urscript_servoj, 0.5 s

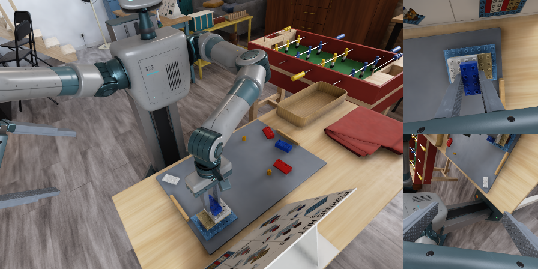R joints -40 124 38 67 162 -112 -12, 510 -444 386, -33 66 -67, 23 -63 -74, 128. L joints 98 -7 -102 64 -77 82 -110, 641 -146 93, -1 0 -100, 3 -100 0, 30. Torso joints 612. Camera 988 -353 732, -66 38 -65, 57 82 -10
servoj([-0.6912, 2.1692, 0.6609, 1.1756, 2.8205, -1.9484, -0.2041]) # right
rq_move(0) # right
servoj([1.7051, -0.1185, -1.7840, 1.1137, -1.3403, 1.4265, -1.9156]) # left
rq_move(194) # left
set_torso([0.612])

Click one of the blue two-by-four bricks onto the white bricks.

servoj([1.6931, -0.1296, -1.7880, 1.0872, -1.3543, 1.4191, -1.9600]) # left
rq_move(218) # left
